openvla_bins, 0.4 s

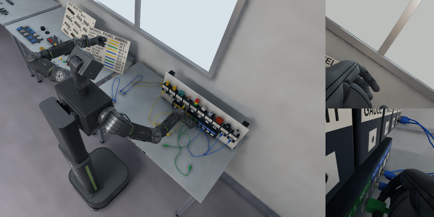R 238 120 1635, 27 21 94, 72 60 -35, 4, tips 13 26 90, 15 49 94, 5 37 53, -8 35 47, -18 35 43. L -414 -481 1557, 92 32 23, -12 79 -61, 14, tips 14 -21 90, 14 -58 91, 5 -37 62, -9 -33 56, -18 -33 50. Base. Camera 1390, 13 -60 -79

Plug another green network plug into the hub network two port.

130 126 130 128 128 128 0 128 128 128 128 128 128 128 128 128 128 128 128 128 128 128 128 128 127 128 128 128 44 128 128 128 128 128 128 128 128 128 128 128 128 128 128 128 128 128 128
